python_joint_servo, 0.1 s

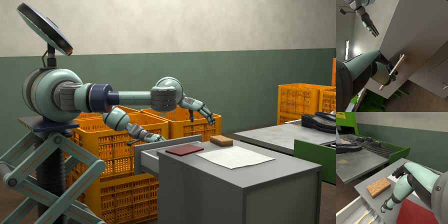R joints 91 45 -89 106 40 -99 133, 640 -269 262, 48 8 -88, 36 -93 11, 96, tips 15 -9 124, 21 103 125, 4 104 125, -13 103 121. L joints 72 33 -108 76 -151 -21 -163, 626 36 37, 50 -43 -75, -1 86 -51, 0, tips 14 -40 123, 26 -51 126, 4 -58 125, -13 -55 120. Torso joints 220. Camera -448 -1662 614, 54 83 -17, 84 -55 -1
right.servo_j([1.581, 0.793, -1.558, 1.852, 0.692, -1.719, 2.329])
right.gripper.move(0.096)
right.move_thumb(0.015, -0.009, 0.124)
right.move_index(0.021, 0.103, 0.125)
right.move_middle(0.004, 0.104, 0.125)
right.move_ring(-0.013, 0.103, 0.121)
left.servo_j([1.257, 0.578, -1.891, 1.321, -2.635, -0.364, -2.837])
left.gripper.move(0.000)
left.move_thumb(0.014, -0.040, 0.123)
left.move_index(0.026, -0.051, 0.126)
left.move_middle(0.004, -0.058, 0.125)
left.move_ring(-0.013, -0.055, 0.120)
torso.move(0.220)

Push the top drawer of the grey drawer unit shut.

right.servo_j([1.588, 0.959, -1.562, 1.874, 0.692, -1.521, 2.165])
right.move_thumb(0.015, -0.010, 0.124)
right.move_index(0.021, 0.103, 0.126)
right.move_middle(0.004, 0.103, 0.125)
left.servo_j([1.212, 0.476, -1.831, 1.282, -2.614, -0.313, -2.867])
left.move_thumb(0.018, -0.072, 0.105)
left.move_index(0.020, -0.038, 0.121)
left.move_middle(0.004, -0.056, 0.124)
left.move_ring(-0.012, -0.051, 0.118)
